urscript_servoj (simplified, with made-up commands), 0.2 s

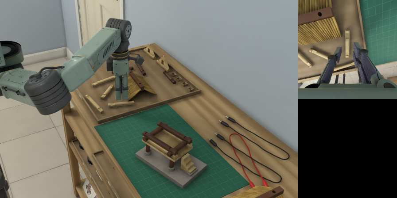R joints 84 107 -74 121 -67 94 57, 588 -127 65, 0 0 -100, -28 -96 0, 32. Torso joints 590. Base. Camera 159 -1139 779, 39 73 -56, 88 -47 1
servoj([1.4649, 1.8723, -1.2940, 2.1177, -1.1691, 1.6435, 0.9890])
rq_move(186)
set_torso([0.590])
set_base([0.000, 0.000, 0.0000])

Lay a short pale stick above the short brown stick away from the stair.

servoj([1.4672, 1.8647, -1.3032, 2.1239, -1.1776, 1.6335, 0.9902])
